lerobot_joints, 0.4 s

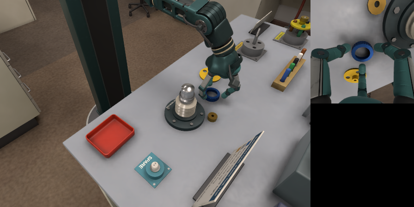R joints -8 25 59 14 -50 156, 558 88 28, -6 -3 -100, -89 -45 7, 59, tips 0 -38 152, 33 19 153, -33 19 153. Torso joints 835. Base. Camera 831 -360 516, -53 40 -74, 62 79 -2
{"j1.pos": -8.5, "j2.pos": 25.1, "j3.pos": 59.1, "j4.pos": 13.8, "j5.pos": -50.3, "j6.pos": 156.1, "grip.pos": 40, "thumb_x.pos": 0.0, "thumb_y.pos": -37.5, "thumb_z.pos": 152.1, "index_x.pos": 33.1, "index_y.pos": 19.1, "index_z.pos": 152.7, "middle_x.pos": -33.2, "middle_y.pos": 19.2, "middle_z.pos": 152.8, "t1.pos": 834.9, "forward.pos": 0.0, "left.pos": 0.0, "turn_left.pos": 0.0}

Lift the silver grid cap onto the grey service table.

{"j1.pos": -8.3, "j2.pos": 23.0, "j3.pos": 79.7, "j4.pos": 10.8, "j5.pos": -67.4, "j6.pos": 162.1, "grip.pos": 41, "thumb_x.pos": 0.0, "thumb_y.pos": -38.2, "thumb_z.pos": 152.2, "index_x.pos": 34.0, "index_y.pos": 19.3, "index_z.pos": 152.6, "middle_x.pos": -33.7, "middle_y.pos": 19.7, "middle_z.pos": 152.8, "t1.pos": 834.9, "forward.pos": 0.1, "left.pos": 0.0, "turn_left.pos": 0.0}
